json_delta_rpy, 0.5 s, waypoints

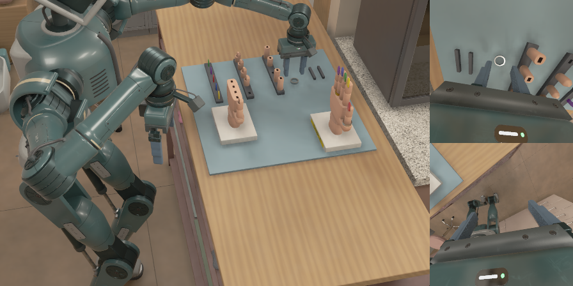R 353 -298 1219, 0 0 -100, 0 -100 0, 110. L 626 355 933, 0 0 -100, -94 -34 0, 42. Base. Camera 619 -1283 2215, -11 70 -70, 99 15 0

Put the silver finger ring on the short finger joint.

{"right": {"position": {"x": 0.0, "y": 0.0, "z": -0.1}}, "left": {"position": {"x": 5.0, "y": -0.3, "z": -33.0}, "rotation": {"roll": -0.4, "pitch": -0.3, "yaw": 0.0}}, "base": {"forward": -0.1, "left": 0.0, "turn_left": 0.0}}
